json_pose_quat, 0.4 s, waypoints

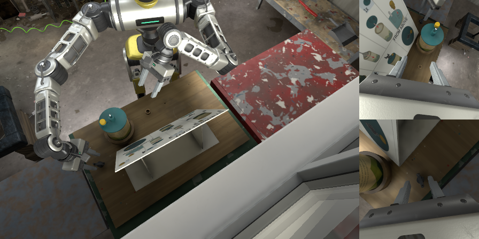R 602 -315 976, 10 35 -93, 97 -26 1, 45. L 418 -56 1157, 32 -47 -82, -83 -55 -1, 60. Base. Camera 835 -42 1793, -39 11 -91, 20 98 3
{"right": {"position": [0.602, -0.315, 0.976], "rotation": [0.110, -0.780, -0.598, -0.148], "gripper": 0.045}, "left": {"position": [0.418, -0.056, 1.157], "rotation": [0.139, 0.840, -0.453, 0.265], "gripper": 0.060}, "base": [0.000, 0.000, 0.000]}

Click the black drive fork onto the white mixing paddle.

{"right": {"position": [0.605, -0.312, 0.933], "rotation": [0.114, -0.781, -0.597, -0.144], "gripper": 0.039}}
